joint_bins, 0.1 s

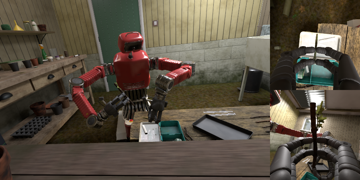R joints 120 30 -118 69 46 87 127, 673 -47 289, -23 83 50, 96 9 28, 6, tips 18 -11 129, 18 10 129, -18 11 130, -18 -10 130. L joints 122 26 -88 73 -76 79 -138, 728 78 134, -2 -33 -94, -100 6 0, 0, tips 18 9 130, 18 -7 130, -18 -8 131, -18 8 130. Torso joints 24. Camera 1389 -2 594, -93 0 -37, 5 99 -11

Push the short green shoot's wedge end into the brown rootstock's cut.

125 125 131 124 129 133 128 0 128 128 128 128 128 128 128 128 128 128 128 128 125 135 135 130 137 127 119 0 128 128 128 128 128 128 128 128 128 128 128 128 128
